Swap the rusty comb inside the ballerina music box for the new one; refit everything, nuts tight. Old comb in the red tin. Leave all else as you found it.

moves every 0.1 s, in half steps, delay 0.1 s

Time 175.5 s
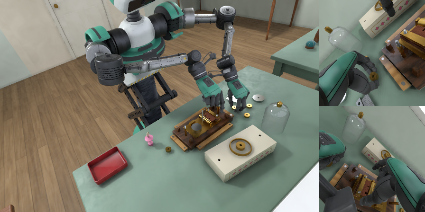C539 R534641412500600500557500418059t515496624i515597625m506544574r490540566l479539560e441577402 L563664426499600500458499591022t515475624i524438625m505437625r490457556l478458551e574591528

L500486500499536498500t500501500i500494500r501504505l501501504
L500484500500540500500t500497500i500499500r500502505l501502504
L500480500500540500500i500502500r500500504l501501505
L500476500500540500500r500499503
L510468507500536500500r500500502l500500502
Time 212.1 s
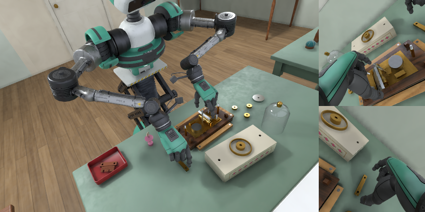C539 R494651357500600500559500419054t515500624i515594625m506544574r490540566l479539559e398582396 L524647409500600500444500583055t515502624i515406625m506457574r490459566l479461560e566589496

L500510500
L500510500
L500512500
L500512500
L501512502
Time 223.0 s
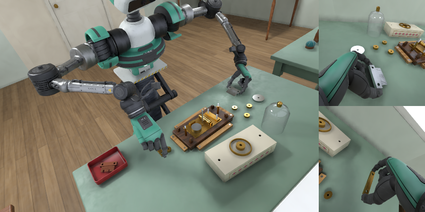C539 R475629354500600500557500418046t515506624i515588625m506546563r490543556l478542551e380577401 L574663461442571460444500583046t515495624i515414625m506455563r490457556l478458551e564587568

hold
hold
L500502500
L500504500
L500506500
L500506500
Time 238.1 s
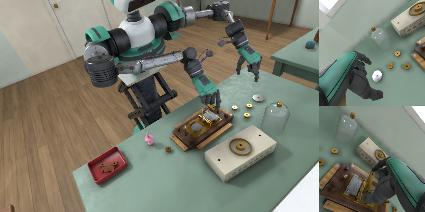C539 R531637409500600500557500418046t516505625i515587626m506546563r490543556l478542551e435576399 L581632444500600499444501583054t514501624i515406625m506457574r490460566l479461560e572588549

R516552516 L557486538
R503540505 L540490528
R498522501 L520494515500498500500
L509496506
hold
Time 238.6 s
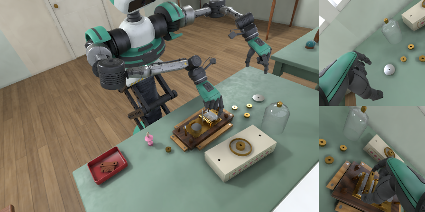C539 R534648413500600500557500418046t516505625i515587626m506546563r490543556l478542551e442581401 L593629452500600499443501582054t514501624i515406625m506457574r490460566l479461560e570586558

Rt500514500 L500500500
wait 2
R500498500498498501500
R502500499497496502500
R502502499497496502500
R503506500
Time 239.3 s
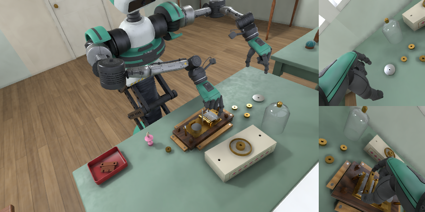C539 R534647413500600499558500418046t515505625i515587626m506546563r490543556l478542551e442581402 L593629452500600499443501582054t514501624i515406625m506457574r490460566l479461560e570586558

R501508502
R498510501
R498510501
R500512500
R500512500
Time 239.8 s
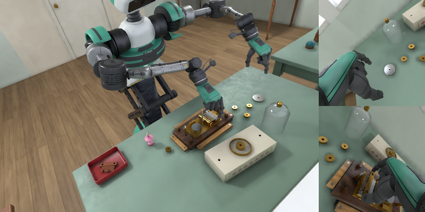C539 R534650412499600498559499419046t515505625i515587626m506546563r490543556l478542551e443582402 L593629452500600499443501582054t514501624i515406625m506457574r490460566l479461560e570586558

R500512500
R500510500
R500510500
R498508501
R498506501
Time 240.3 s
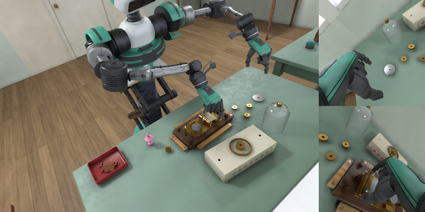C539 R535653412499600498559499419046t515505625i515587626m506546563r490543556l478542551e443584402 L593629452500600499443501582054t514501624i515406625m506457574r490460566l479461560e570586558

R500498500
R500498500
hold
hold
hold
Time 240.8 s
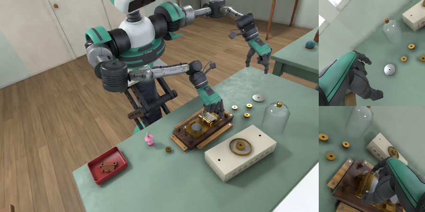C539 R535653413499600498559499419046t515505625i515587626m506546563r490543556l478542551e443584402 L593629452500600499443501582054t514501624i515406625m506457574r490460566l479461560e570586558

hold
Li500499500
Lt501502500i502497500m499499508
Lt501506500i505493500m498490530
Lt500509499i507491499m499462546
Lt500509499i506492499m500441539
Lm502456519
Lm502472503
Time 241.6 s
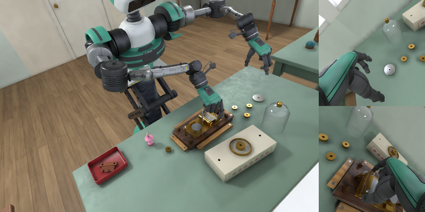C539 R535653413499600498559499419046t515505625i515587626m506546563r490543556l478542551e443584402 L593629452500600499443501582086t515510623i522396625m504422622r490460566l479461560e570586558

Lm501489500
hold
Rt500508500i501492500 Lt500496501i500504501m500507500
Rt500501500i500499500 Lt500490501i500510501m500512500
Rt500499500i500501500 Lt500487501i500512501m500511500
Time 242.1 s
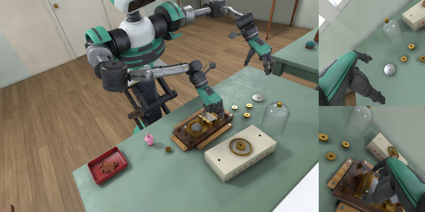C539 R535653413499600498559499419046t515505625i515587626m506546563r490543556l478542551e443584402 L593629452500600499443501582096t515511623i523395625m506396625r490460566l479461560e570586558

Rt500499500i500501500 Lt500487500i501512500m500511500
Rt500498500i500502500 Lt500488500i501511500m500512500
Rt500498500i500502500 Lt500487500i500511500m500512500
R499492498t500497500i500503500 L495502496t500487500i500511500m500512500
R499472498t500498500i500503500m500499504r500500503l501498502 L482512485500502500500t500488500i500511500m500512500
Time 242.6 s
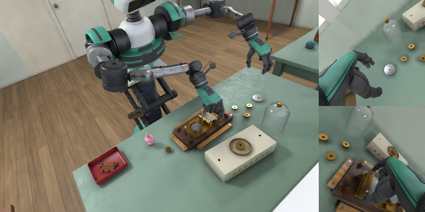C539 R535653413499600498559499419050t515503625i515590625m506546563r490543556l478542551e443584402 L593629452500600499443501582060t515491624i524415626m506416625r490460566l479461560e570586558

R495454496t500498500i500503500m500498507r500499504l500499503 L468524471500506500500t500491500i500506500m500505500
R484452492m500498507r501497504l501498506 L451538459500508500500t500498500i500506500m500504500
R468458479m500500506r500498505l500499504 L440546449500510500500t500498500
R442466460m500500504r500499505e438476478 L435550443500512500500m500503499
R423472447m500500503l500500502e417476476 L434550441500512500500t499500500m500501500
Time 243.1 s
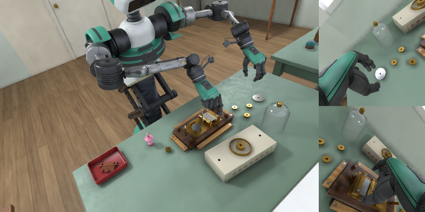C539 R531643410499600498559499419054t515500625i515594625m506543571r490540561l478540556e438580400 L583637444500600500447500585037t515480624i524427626m506427626r490460566l479461560e572589551

R412478442501502502500r500500502 L435550443500510500500t500499500
R411480440r500500502 L439546448499510498500
R410482439l501500501 L447542456499508498500
R410482439502500499500e391492499 L457534464500506500500
R408482440 L470522475498506501500
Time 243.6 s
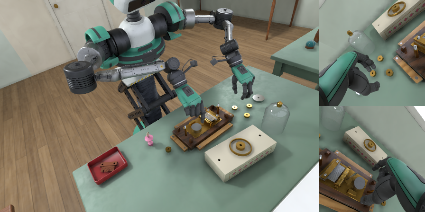C539 R510638395499600498558499418054t515500625i515594625m506543574r490540566l478540558e413577395 L568649430500600500456500590035t515478624i524428626m506428625r490460566l479461560e573596537

R408482440l500499501 L480514485
R410482441501502502500 L491506494
R411482440
R411484440
R415484442502500499500e419504535
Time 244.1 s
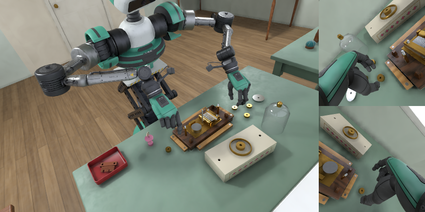C539 R486633379500600499557500418054t515500625i515594625m506543574r490540566l479539560e386577399 L563653426500600499458501591035t515478624i524428626m506428625r490460566l479461560e573599533

R425486450e437504532 L500498500
R440488459e451504527
R458492471
R472494481
R486496490
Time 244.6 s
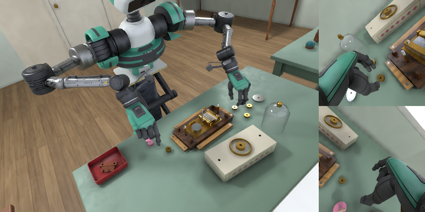C539 R469630367500600500557500418054t515500625i515594625m506543574r490540566l478539560e371579406 L563653426500600499458501591035t515478624i524428626m506428625r490460566l479461560e573599533

hold
hold
hold
hold
L500514500
L497528500e499502496
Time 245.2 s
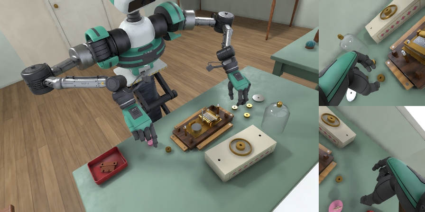C539 R467629366500600500557500418054t515500625i515594625m506543574r490540566l478539560e369579407 L563653426500600499458501591035t515478624i524428626m506428625r490460566l479461560e573599533

L497540500
L500538500
L501536502
L500524500
L500512500
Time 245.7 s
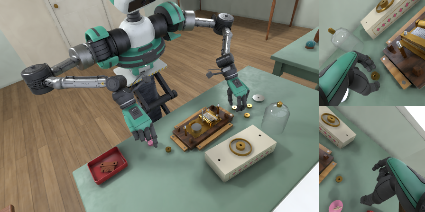C539 R467629366500600500557500418054t515500625i515594625m506543574r490540566l478539560e369579407 L563663426500600499458501591035t515478624i524428626m506428625r490460566l479461560e573601532

hold
hold
Lt500497500i500504500m500503500
Lt500495500i500506500m500505500
Lt500495500i500506500m500505500
Lt500495500i500506500m500505500
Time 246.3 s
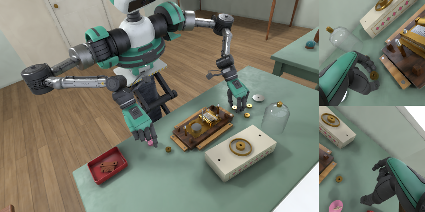C539 R467629366500600500557500418054t515500625i515594625m506543574r490540566l478539560e369579407 L563663426500600499458501591030t515476624i524431626m506431626r490460566l479461560e573602532

Lt500496500i500506500m500505500
Lt500496500i500506500m500505500
Lt500501500m500506500
Lt500499499m500501499
Lt501493498i499504498m500502498r500500499l500499499
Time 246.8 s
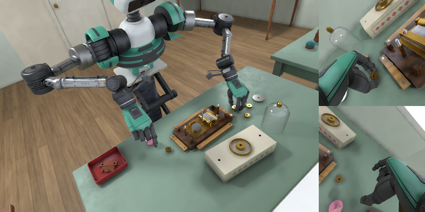C539 R467629366500600500557500418054t515500625i515594625m506543574r490540566l478539560e369579407 L563663426500600499458501591019t515473625i524439626m506439626r490460566l479461560e573601532

L500498500502498499500t501486497i499505498m500503498r500500497l500500498
L498480501502496499500t502483496i499507498m500506498l501500497
L497458500500494500500r500500497l501500497
L490434497498486501500t501486496i498509497m500507497r500500497
L478418493500478500500r500500497l500500497
